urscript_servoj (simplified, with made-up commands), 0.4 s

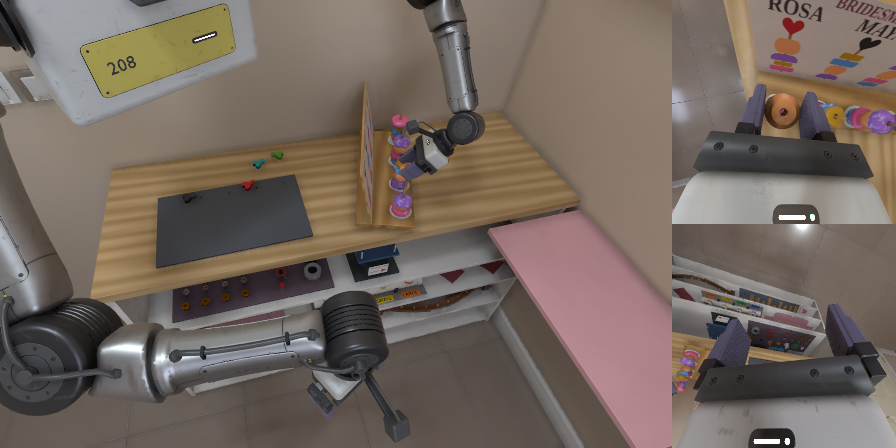R joints 43 14 -63 82 44 -93 55, 506 -42 1081, 0 0 -100, 0 -100 0, 94. L joints 24 75 -75 90 110 -69 40, 219 457 1028, -49 -46 -74, -68 74 0, 42. Torso joints 662. Base. Camera 630 -195 1679, -46 45 -76, 69 73 1
right: servoj([0.7520, 0.2464, -1.0976, 1.4340, 0.7609, -1.6255, 0.9660])
right: rq_move(0)
left: servoj([0.4230, 1.3040, -1.3113, 1.5691, 1.9171, -1.1999, 0.7030])
left: rq_move(141)
set_torso([0.662])
set_base([0.000, 0.000, 0.0000])

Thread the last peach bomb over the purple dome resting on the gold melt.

left: servoj([0.4208, 1.2898, -1.3118, 1.5474, 1.9090, -1.1989, 0.6976])
left: rq_move(149)
